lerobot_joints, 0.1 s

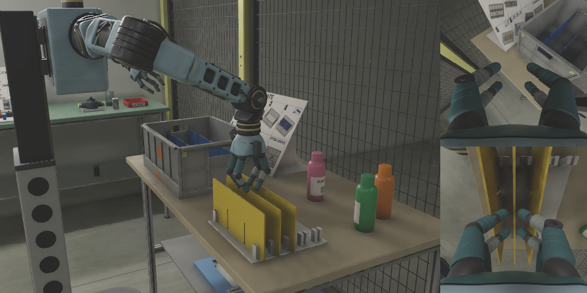R joints 13 90 -39 101 84 -65 13, 367 -476 135, -1 0 -100, 100 0 -1, 13, tips 19 -16 131, 19 14 131, -19 14 131, -19 -14 131. L joints 78 108 -97 107 -41 45 -165, 422 419 274, 54 -54 -64, -70 -71 0, 40, tips 19 28 131, 19 -28 131, -19 -28 131, -19 28 131. Torso joints 762. Base. Camera -138 -1371 525, 42 87 -27, 90 -44 -2
{"right_j1.pos": 12.6, "right_j2.pos": 89.8, "right_j3.pos": -39.0, "right_j4.pos": 101.4, "right_j5.pos": 84.5, "right_j6.pos": -64.5, "right_j7.pos": 13.0, "right_grip.pos": 12, "right_thumb_x.pos": 18.7, "right_thumb_y.pos": -15.5, "right_thumb_z.pos": 130.8, "right_index_x.pos": 18.6, "right_index_y.pos": 14.1, "right_index_z.pos": 130.8, "right_middle_x.pos": -18.6, "right_middle_y.pos": 14.5, "right_middle_z.pos": 130.8, "right_ring_x.pos": -18.6, "right_ring_y.pos": -14.4, "right_ring_z.pos": 130.6, "left_j1.pos": 78.2, "left_j2.pos": 108.0, "left_j3.pos": -96.8, "left_j4.pos": 107.0, "left_j5.pos": -40.7, "left_j6.pos": 44.6, "left_j7.pos": -164.8, "left_grip.pos": 36, "left_thumb_x.pos": 18.6, "left_thumb_y.pos": 28.0, "left_thumb_z.pos": 130.5, "left_index_x.pos": 18.6, "left_index_y.pos": -27.9, "left_index_z.pos": 131.1, "left_middle_x.pos": -18.6, "left_middle_y.pos": -28.0, "left_middle_z.pos": 130.7, "left_ring_x.pos": -18.6, "left_ring_y.pos": 27.8, "left_ring_z.pos": 131.0, "t1.pos": 762.0, "forward.pos": 0.0, "left.pos": 0.0, "turn_left.pos": 0.0}

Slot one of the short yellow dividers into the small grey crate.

{"right_j1.pos": 11.7, "right_j2.pos": 87.3, "right_j3.pos": -39.8, "right_j4.pos": 99.8, "right_j5.pos": 81.7, "right_j6.pos": -62.9, "right_j7.pos": 13.4, "right_grip.pos": 14, "right_thumb_x.pos": 18.6, "right_thumb_y.pos": -16.2, "right_thumb_z.pos": 131.0, "right_index_x.pos": 18.6, "right_index_y.pos": 15.8, "right_index_z.pos": 131.5, "right_middle_x.pos": -18.6, "right_middle_y.pos": 16.2, "right_middle_z.pos": 131.3, "right_ring_x.pos": -18.6, "right_ring_y.pos": -16.1, "right_ring_z.pos": 131.1, "left_j1.pos": 78.2, "left_j2.pos": 108.0, "left_j3.pos": -96.9, "left_j4.pos": 107.0, "left_j5.pos": -40.6, "left_j6.pos": 44.6, "left_j7.pos": -164.9, "left_grip.pos": 36, "left_thumb_x.pos": 18.7, "left_thumb_y.pos": 28.7, "left_thumb_z.pos": 130.4, "left_index_x.pos": 18.6, "left_index_y.pos": -27.9, "left_index_z.pos": 130.9, "left_middle_x.pos": -18.6, "left_middle_y.pos": -28.3, "left_middle_z.pos": 130.5, "left_ring_x.pos": -18.6, "left_ring_y.pos": 28.3, "left_ring_z.pos": 130.6, "t1.pos": 762.0, "forward.pos": 0.0, "left.pos": 0.1, "turn_left.pos": 0.0}
